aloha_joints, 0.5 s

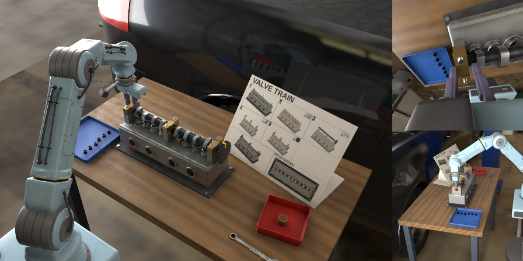R joints -22 38 -1 82 -20 70 3, 601 212 180, 1 -1 -100, 0 -100 1, 25. Torso joints 493. Base. Camera -224 -666 1030, 63 44 -64, 57 -82 0
[-0.386, 0.664, -0.012, 1.430, -0.348, 1.228, 0.046, 0.35, 0.493, 0.000, 0.000, 0.000]

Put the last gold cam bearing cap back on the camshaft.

[-0.408, 0.617, -0.014, 1.412, -0.375, 1.307, 0.038, 0.35, 0.493, 0.000, 0.000, 0.000]
